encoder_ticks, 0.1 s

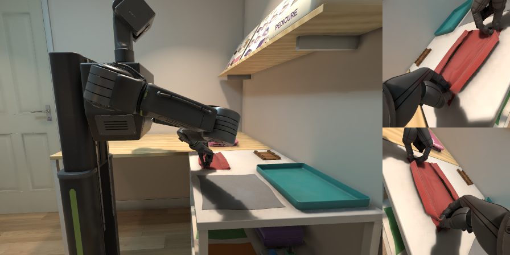R joints 70 -3 -108 106 29 -81 94, 344 159 13, 0 0 -100, 90 44 0, 0, tips 13 37 105, 20 46 104, 6 45 106, -8 34 52, -17 33 46. L joints -46 62 23 126 58 -44 2, 352 360 12, 0 0 -100, -94 34 0, 0, tips 15 -40 100, 19 -50 105, 5 -45 103, -8 -36 47, -18 -35 43. Torso joints 680. Base. Camera 249 -677 328, 4 99 -15, 100 -4 -2
2849,2016,823,3256,2375,1126,3122,0,13,37,105,20,46,104,6,45,106,-8,34,52,-17,33,46,1522,2748,2315,3479,2705,1542,2068,0,15,-40,100,19,-50,105,5,-45,103,-8,-36,47,-18,-35,43,680,0,0,2048

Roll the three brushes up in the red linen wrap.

2865,2020,832,3267,2394,1122,3120,0,16,67,91,18,36,100,4,28,97,-8,34,50,-17,33,45,1516,2753,2341,3490,2720,1521,2071,0,15,-54,93,17,-37,100,4,-37,99,-8,-35,47,-18,-35,43,679,0,0,2048
